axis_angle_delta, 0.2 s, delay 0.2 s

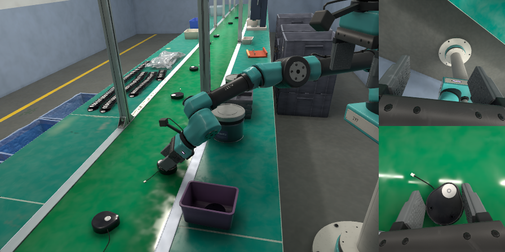R 953 -18 45, 74 -10 -67, -13 -99 0, 60. L 588 331 429, 0 0 -100, 0 -100 0, 94. Camera 942 773 591, -9 -88 -47, -99 13 -5

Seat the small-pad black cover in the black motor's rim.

right position: 0.0 0.1 -0.3; rotation: 0.04 -0.96 -0.27 0.1; gripper: 5.4
